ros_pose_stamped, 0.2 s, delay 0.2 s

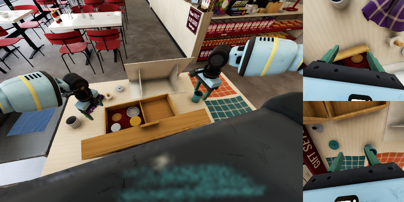R 410 -390 185, -1 1 -100, 100 1 -1, 63. L 522 172 103, 1 0 -100, 83 -56 1, 86. Base. Head -17 52. Camera 106 -22 621, 59 -18 -78, -30 -96 0
right_pose: {position: {x: 0.4101, y: -0.3903, z: 0.1850}, orientation: {x: -0.703, y: -0.711, z: -0.001, w: 0.005}}
right_gripper: {position: 0.0634}
left_pose: {position: {x: 0.5225, y: 0.1723, z: 0.1026}, orientation: {x: 0.884, y: 0.467, z: 0.005, w: 0.004}}
left_gripper: {position: 0.0857}
base: {forward: 0.0000, left: 0.0000, turn_left: 0.000}
head: {pan: -0.301, tilt: 0.900}

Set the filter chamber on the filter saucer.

right_pose: {position: {x: 0.4101, y: -0.3904, z: 0.1849}, orientation: {x: -0.703, y: -0.711, z: -0.001, w: 0.005}}
left_pose: {position: {x: 0.5308, y: 0.2585, z: 0.1008}, orientation: {x: 0.884, y: 0.467, z: 0.005, w: 0.003}}
base: {forward: 0.0000, left: 0.0001, turn_left: 0.000}
head: {pan: -0.302, tilt: 0.899}
